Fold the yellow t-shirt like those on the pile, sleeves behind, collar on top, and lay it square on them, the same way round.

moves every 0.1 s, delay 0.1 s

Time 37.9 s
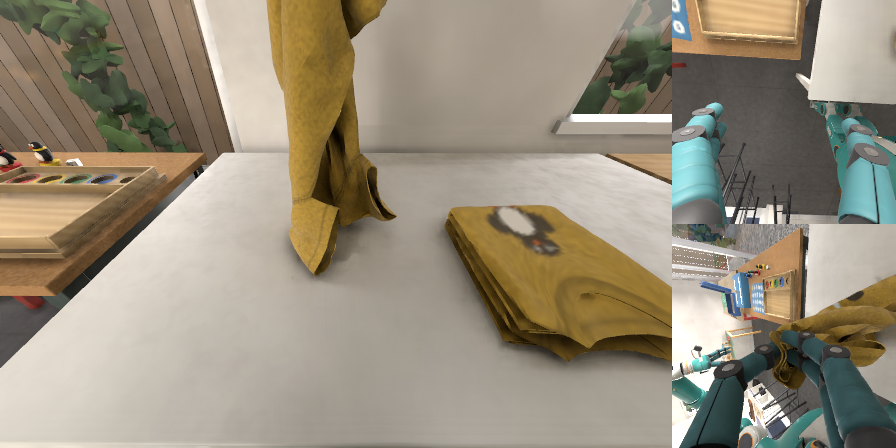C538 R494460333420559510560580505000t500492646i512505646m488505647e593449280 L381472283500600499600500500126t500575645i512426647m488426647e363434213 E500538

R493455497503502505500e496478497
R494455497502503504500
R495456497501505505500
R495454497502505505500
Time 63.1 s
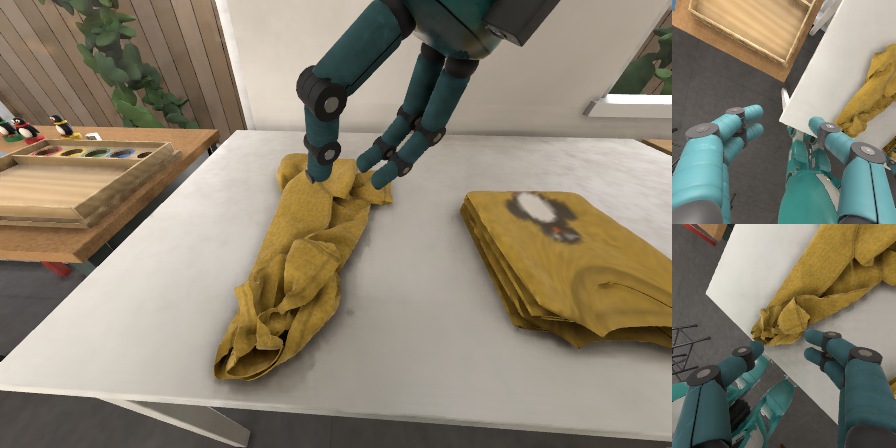C542 R503520294458591504577533554045t500469645i512530646m488530647e599449274 L400481305502600507592496538049t500536646i512470647m488470647e363449242 E503542

R517487514496516496500 L513509514502491499500t500490498i500505499m500505499
R517490513496516496500e503486494 L513510514502491499500t500499501i500496501m500496501
R516492513496516496500 L513511514502491500500
R515493514496516497500 L513511514502491500500
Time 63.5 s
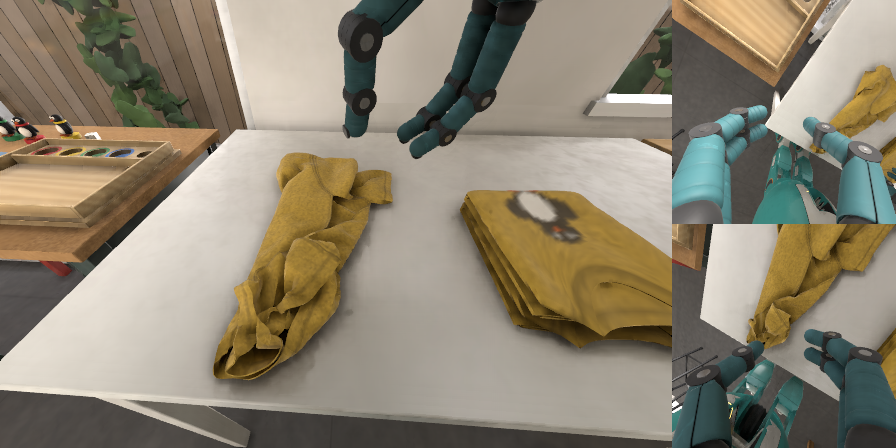C542 R510515300464593508589532532045t500469645i512530646m488530647e600444271 L406486311502600510586494550040t500530645i512473646m488473646e365453248 E503542

R514495514496516497500 L513511514502491499500t500501500
R513495514496516496500 L512510513502491499500
R512496514496517496500 L511509513502491499500
R511498514496517497500 L511509513502491499500
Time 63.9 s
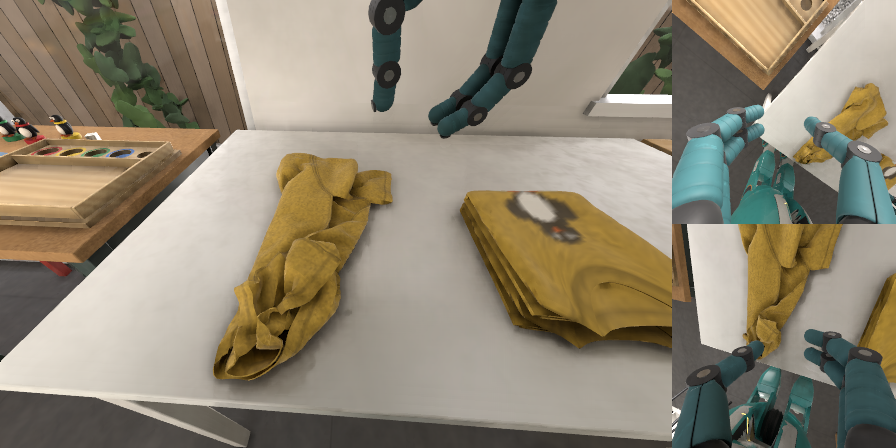C542 R516513306471595510596528507045t500469645i512530646m488530647e600441271 L411491317501599512579492561044t500531645i512470647m488470647e368457254 E503542

R511500514497516498500 L512509512502491499500
R510500514499516500500 L511509512502491498500
R510500514500517500500 L511509512501492498500
R510500514500517500500 L511509512501492498500
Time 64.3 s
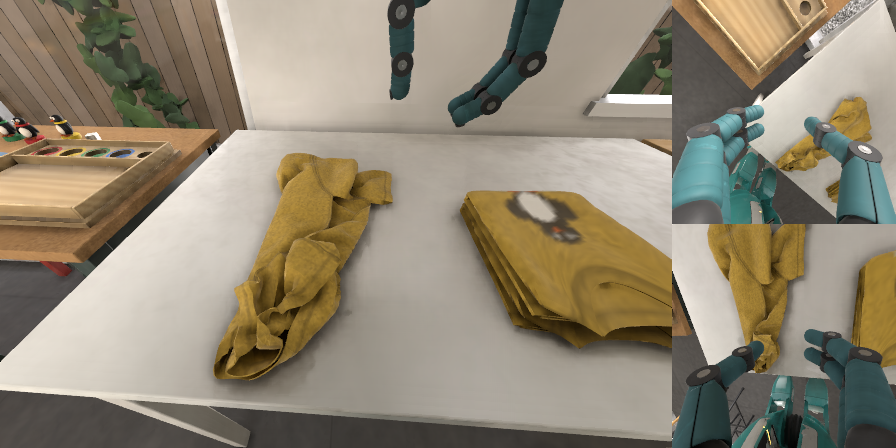C542 R521512312475596513595527482045t500469645i512530646m488530647e600441270 L416494322501599515569488571044t500531645i512470647m488470647e371460259 E503542

R510500514499517501500e500496499 L510509512502492498500
R510500513499517501500 L510509512502492498500
R510500513500517501500 L510508512501491498500
R509500514500517500500 L511508512501491498500
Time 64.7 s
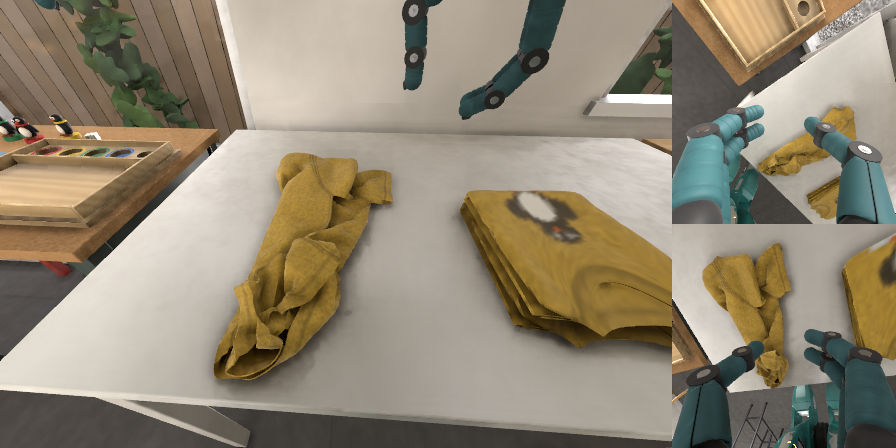C542 R525512318478596518587527458045t500469646i512530646m488530647e601439270 L421498327502599517560485579044t500531645i512470647m488470647e374463264 E503542

R509501514499517500500 L511509512501492499500
R509501514499517501500 L510509512502492499500
R509501513500517501500 L510508512502492498500
R509500513500517501500 L510508511501491498500
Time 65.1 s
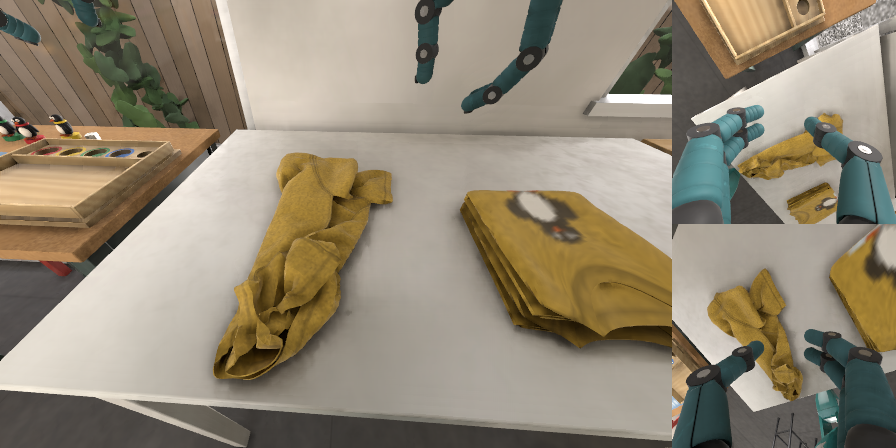C542 R530513324482596522572528437045t500469645i512530646m488530647e600439270 L426502332502598519549483586044t500531645i512470647m488470647e378466268 E503542

R508500513499517500500 L510509511501491498500
R508501514499517500500 L510509512502492498500
R507501514500517500500 L510508512502492498500
R508501513500517501500e494497503 L510508512501492498500
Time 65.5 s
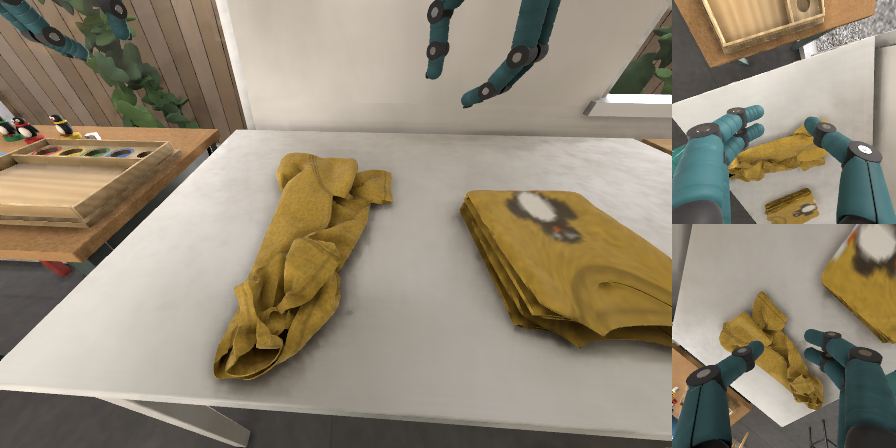C542 R533513330488596525554527420045t500469645i512530646m488530647e598440272 L430506337502598521537480591044t500531645i512470647m488470647e381469272 E503542

R508501513499517501500 L509508512501492498500
R507501513499517501500 L510509511502492498500
R506502514500517500500 L510509512502491499500
R506502514500517500500 L510508512501491499500
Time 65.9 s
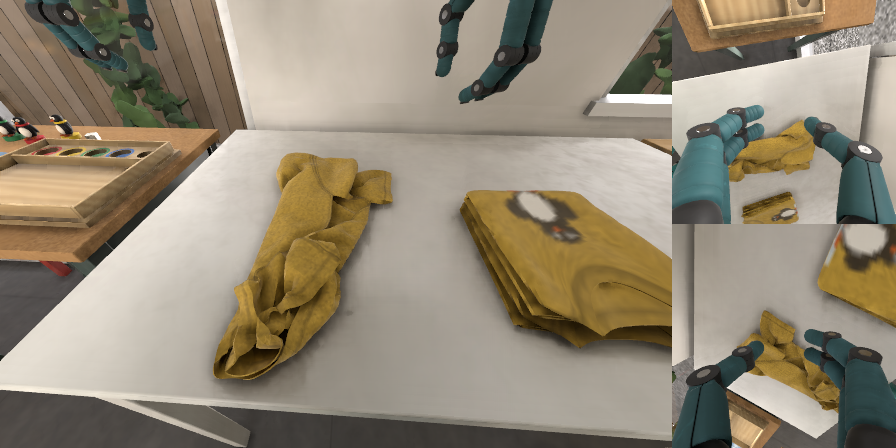C542 R537513336493596526531527409045t500469646i512530646m488530647e595439273 L434509343503597523525477594044t500531645i512470647m488470647e386471275 E503542

R506502514499517501500 L509508512501492498500
R506502513499517501500 L509508511502492498500
R505502513500517500500 L509508511502492498500
R504502511500514500500 L507506509501493498500
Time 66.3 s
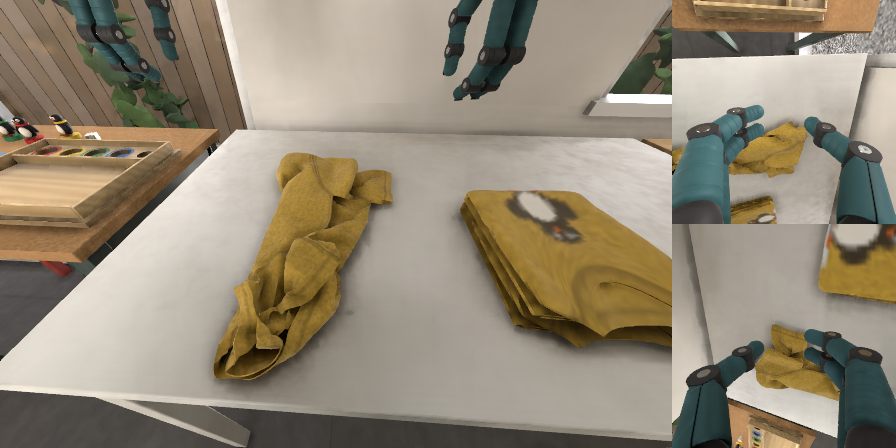C542 R539514342499597526506526404045t500469645i512530646m488530647e591440276 L438513348502597525512475596044t500531645i512470647m488470647e390473278 E503542

R503502508500510500500 L505505507501495499500
R502501504500505500500 L503503503
hold
L500500500
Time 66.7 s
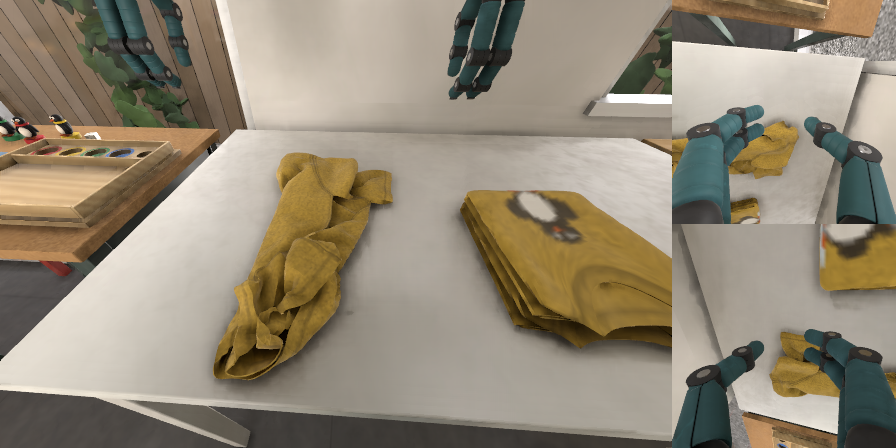C542 R541515345502597526494526404045t500469646i512530646m488530647e590441277 L440515350501597526506474596044t500531645i512470647m488470647e392474279 E503542

hold
hold
B508502500
B523506501
